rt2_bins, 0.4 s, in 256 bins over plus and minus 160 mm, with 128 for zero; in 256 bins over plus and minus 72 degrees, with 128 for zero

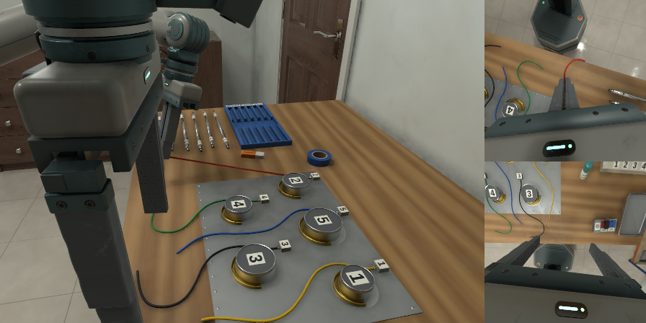R 569 -77 1020, 0 0 -100, 0 -100 0, 128. L 511 364 880, -27 -20 -94, -54 84 -2, 4. Camera 638 -288 1228, 7 86 -50, 100 -8 1

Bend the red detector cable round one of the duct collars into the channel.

0 128 128 128 128 128 128 0 134 75 130 128 128 133 244
